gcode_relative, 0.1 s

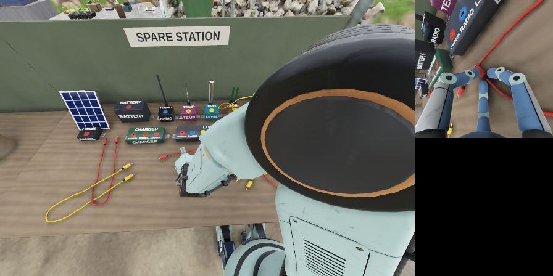R 356 293 18, 70 22 -68, -65 -20 -73, 18, tips 0 -18 147, 15 8 146, -16 7 146. Base. Head -3 54. Camera 57 206 582, 58 -3 -81, -5 -100 0

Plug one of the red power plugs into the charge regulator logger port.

G91 G1 X-0.1 Y0.1 Z-0.9 A0.0 B0.0 C0.0 S20.9
M100 (index) 0.8 1.1 0.1
